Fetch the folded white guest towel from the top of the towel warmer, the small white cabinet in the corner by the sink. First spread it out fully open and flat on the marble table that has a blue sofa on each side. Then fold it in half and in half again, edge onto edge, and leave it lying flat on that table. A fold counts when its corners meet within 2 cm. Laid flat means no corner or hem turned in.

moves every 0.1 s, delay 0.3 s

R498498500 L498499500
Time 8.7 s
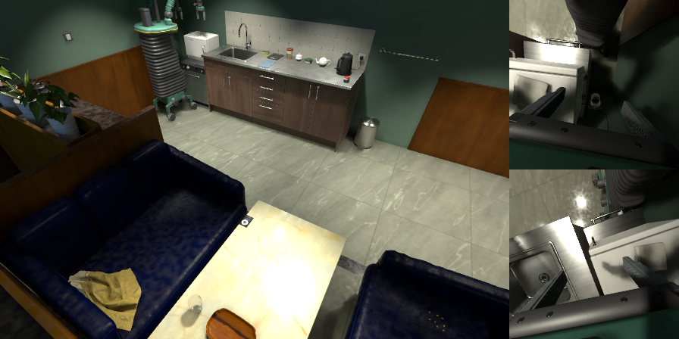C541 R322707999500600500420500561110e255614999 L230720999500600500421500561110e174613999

hold
Le496501509
Le492501514
Le491502514
Le492502514
Le492502514
Le492503515
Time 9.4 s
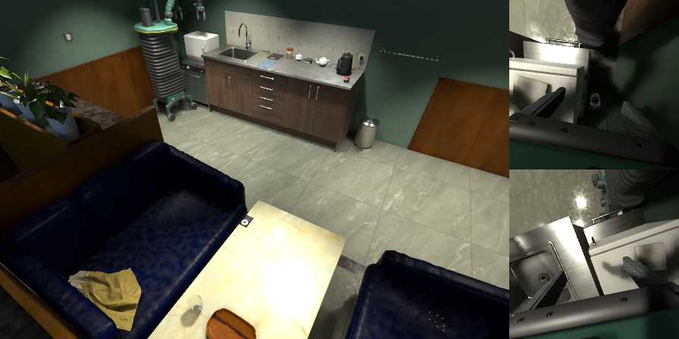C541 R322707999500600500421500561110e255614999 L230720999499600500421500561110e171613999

Le491504516
Le490505518
L505502499500500500470e496508520
L522510497e513515523
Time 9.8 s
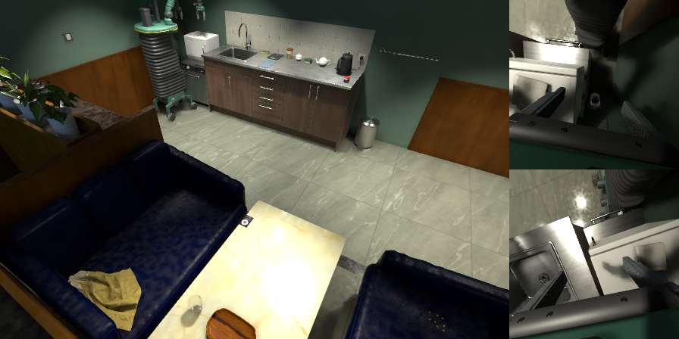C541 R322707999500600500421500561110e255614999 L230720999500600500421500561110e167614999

L537517495
L544520495500501499500
L545521494
L544521494
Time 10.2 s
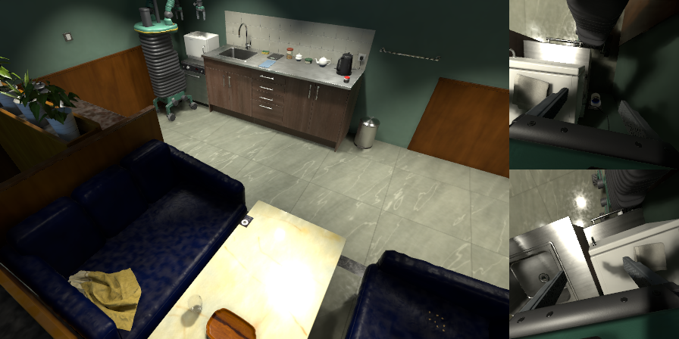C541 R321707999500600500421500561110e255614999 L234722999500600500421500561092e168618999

L543520494501501499500
L543519494
L543520494500501499500
L543521495
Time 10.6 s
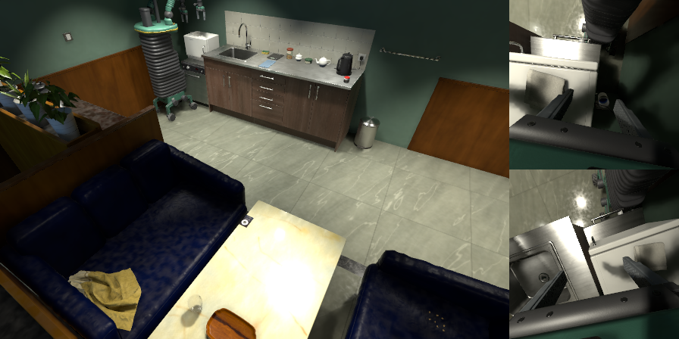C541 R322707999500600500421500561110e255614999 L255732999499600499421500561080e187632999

L543521495501501499500
L544520495
L541518495501501499500
L534515496
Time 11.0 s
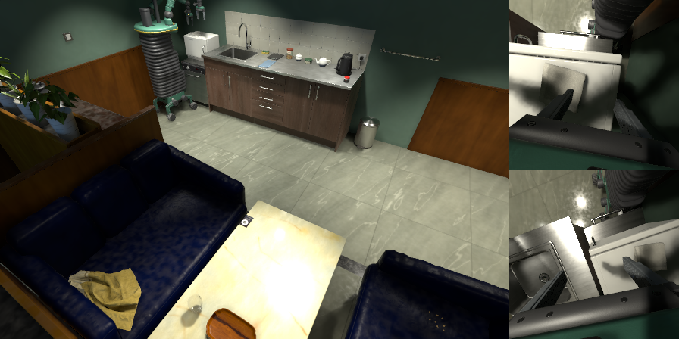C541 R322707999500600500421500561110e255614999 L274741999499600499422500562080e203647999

L529513497
L524511497
L514506497
L503501498501501499500
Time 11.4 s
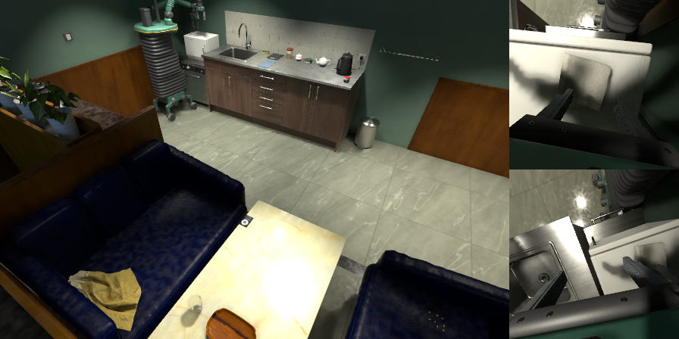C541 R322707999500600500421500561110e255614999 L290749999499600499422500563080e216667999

hold
hold
L497498500
hold
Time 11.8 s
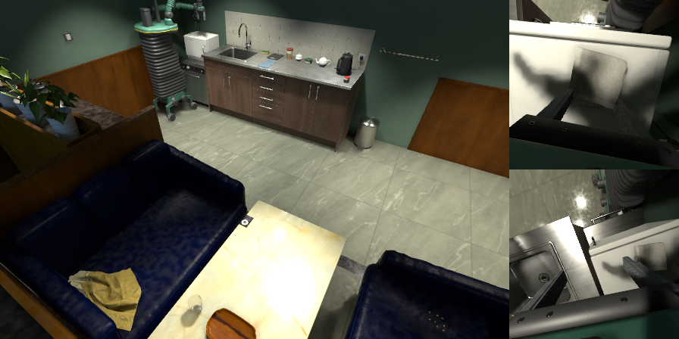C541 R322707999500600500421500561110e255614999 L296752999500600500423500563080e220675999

hold
hold
hold
hold
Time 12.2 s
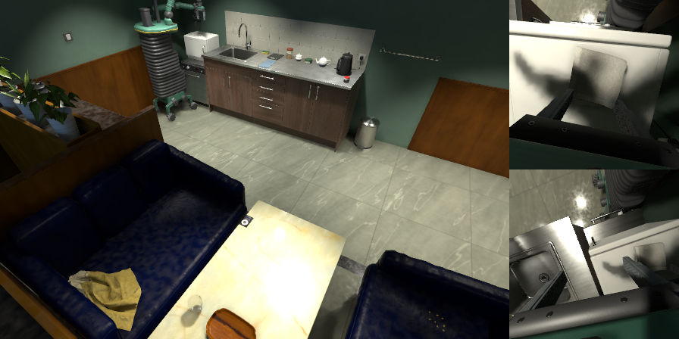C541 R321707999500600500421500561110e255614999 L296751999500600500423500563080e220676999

hold
Le499507504
hold
Le499508504
hold
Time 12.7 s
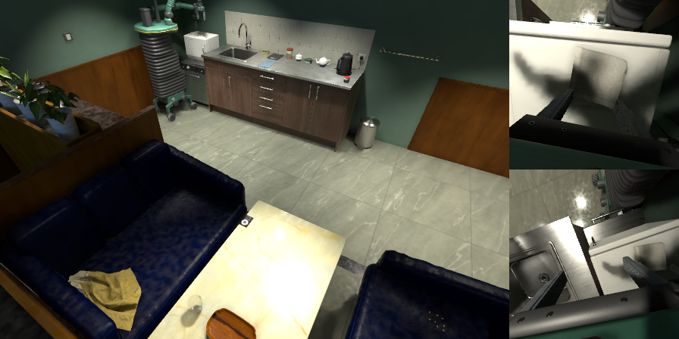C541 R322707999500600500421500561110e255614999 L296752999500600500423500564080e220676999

Le501510502
hold
Le500509502
L497500499
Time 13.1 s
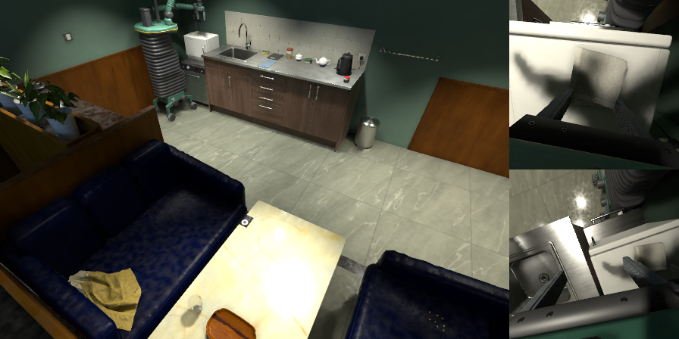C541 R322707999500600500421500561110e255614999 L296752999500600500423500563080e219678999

L497509500
L498518500
L498523500
L498521500
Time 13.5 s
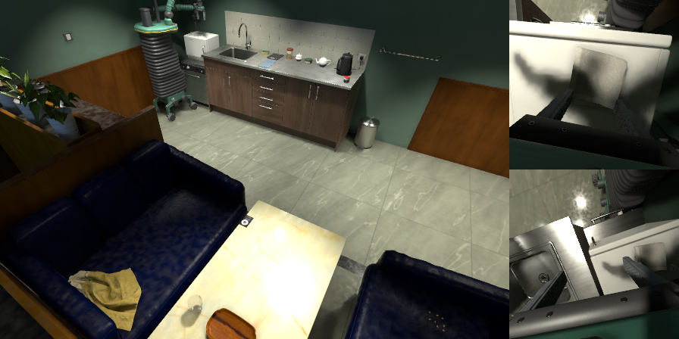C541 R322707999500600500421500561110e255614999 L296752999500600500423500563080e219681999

L498517500e506516484
L497513500e505514486
L496511499e502510492
L496509499e500506499
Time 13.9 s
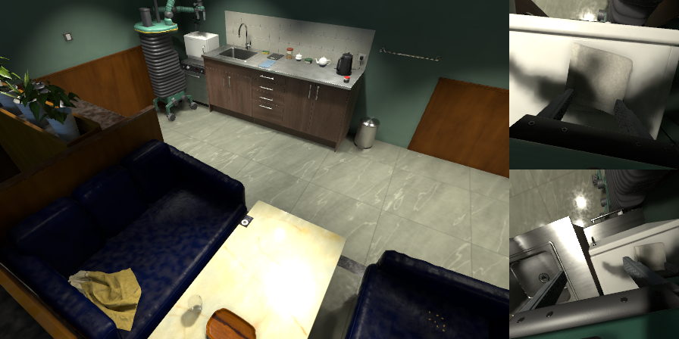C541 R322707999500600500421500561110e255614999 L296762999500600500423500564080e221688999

L496505499e500504499
R498499500 Le500503498
hold
hold
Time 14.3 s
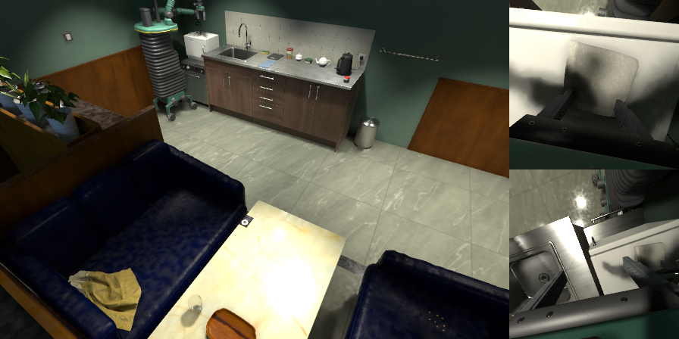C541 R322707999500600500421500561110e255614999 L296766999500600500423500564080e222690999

L496501499500500500490
L496501499499500500490
L496501499499500500490
L496501499500500500490
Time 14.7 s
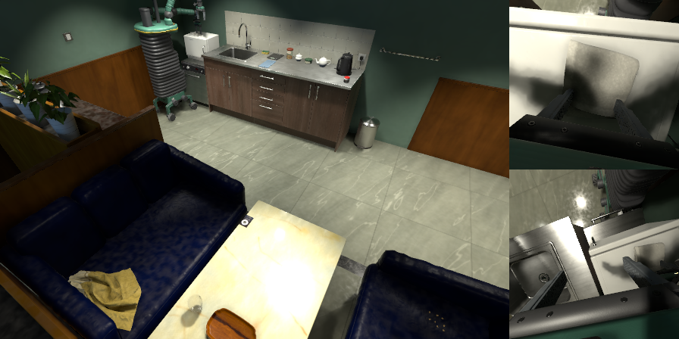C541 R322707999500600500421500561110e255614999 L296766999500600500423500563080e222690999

L497501499500500500490
L497501499500500500490
L497501499500500500490
L497501499500500500490
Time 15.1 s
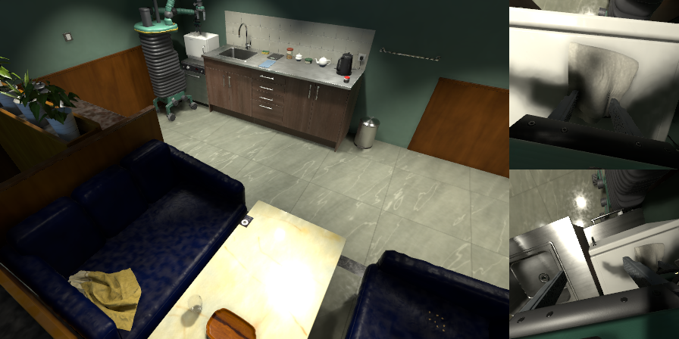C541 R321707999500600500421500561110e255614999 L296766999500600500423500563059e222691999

L497501499500501500490
L496501499500501500490
L496501499500500500490
L497501499500500500490
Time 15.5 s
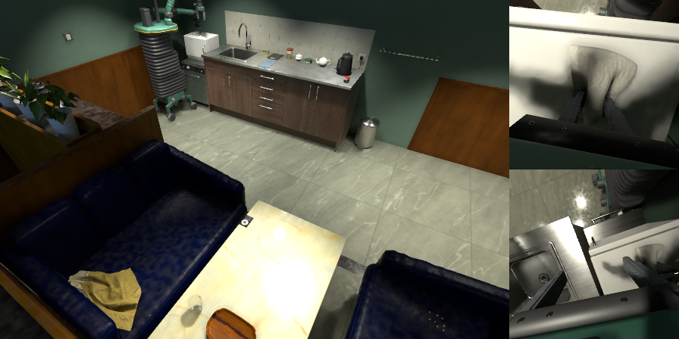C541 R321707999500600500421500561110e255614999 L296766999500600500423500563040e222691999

L497501499500500500490
L497501499500500500490
L497501499500500500490
L497501499499500500490
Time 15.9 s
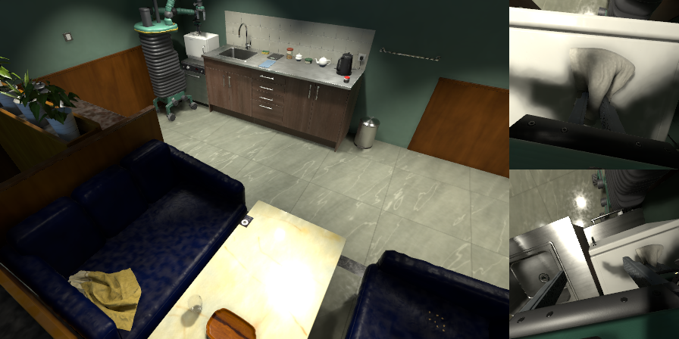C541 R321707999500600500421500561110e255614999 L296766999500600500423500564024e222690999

L497501499499500500490
L496502499500500500491
L496502499500500500491
L496501499500500500491
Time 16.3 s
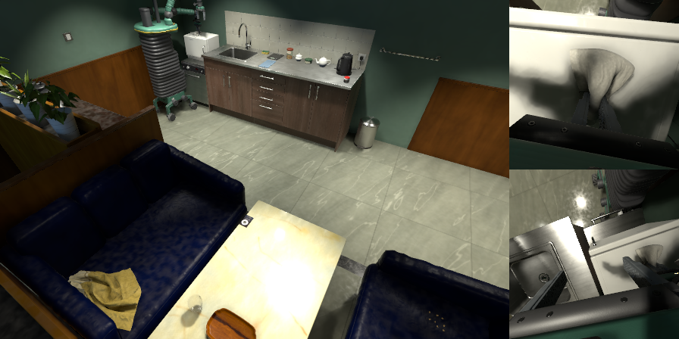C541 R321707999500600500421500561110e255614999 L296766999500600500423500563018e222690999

hold
hold
L498483500
L498464500e498480508
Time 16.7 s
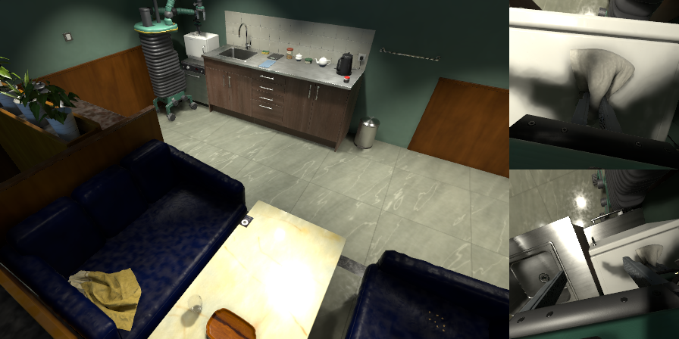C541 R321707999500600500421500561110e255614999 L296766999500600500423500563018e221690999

R497498501 L494455500500502500500
R494498503 L488455501500505500500
R489498507501500499500 L478460505501511500500
R484498511502500498500 L469467508501516500500
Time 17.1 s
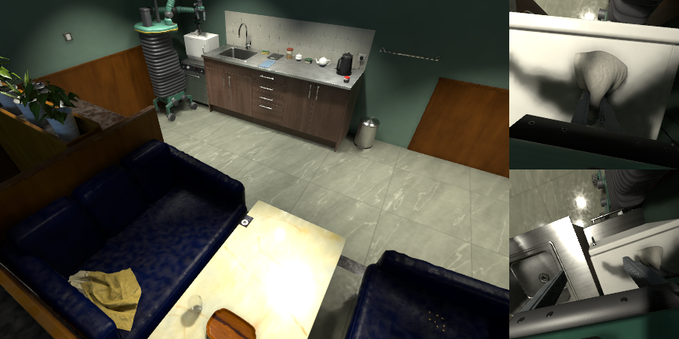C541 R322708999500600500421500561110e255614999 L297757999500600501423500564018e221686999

R478497516502500498500 L459474511502522501500e462473542
R475497520502500498500 L451478512502528501500
R474498521503500498500 L448481514503531501500
R474498521503500498500 L447482515503532501500e452478530
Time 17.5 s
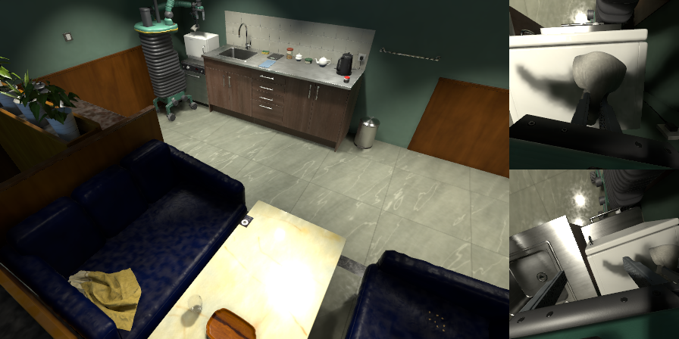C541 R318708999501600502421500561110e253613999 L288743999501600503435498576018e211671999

R474498521503500498500 L447483514503532502500e451482525
R474498521503500498500 L447483514504532502500e449484521
R474499521503500498500 L448483514504533502500e448484516
R474498521503500498500 L448482515504533502500e447487513
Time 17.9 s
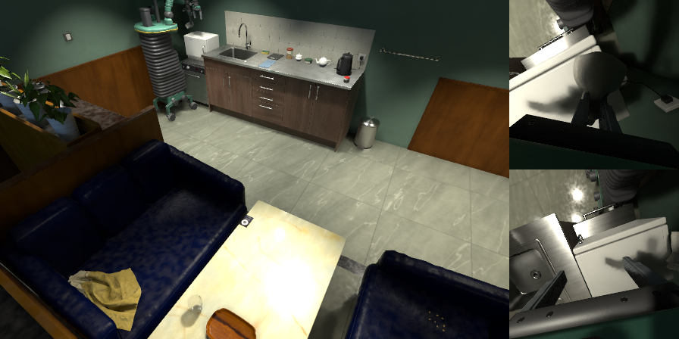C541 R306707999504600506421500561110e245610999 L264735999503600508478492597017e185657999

R474498521504500498500 L448482515504533502500e445490510
R474498521504500497500 L448483515504532501500e443493506
R473498521503500498500 L449483514503532501500e442496502
R498497498499500501500 L495498500500502499500
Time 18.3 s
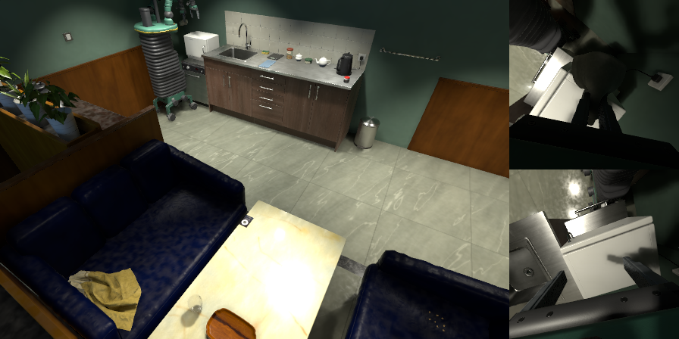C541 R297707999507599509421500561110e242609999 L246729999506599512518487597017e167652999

R509498490
hold
hold
L498499501500502500500
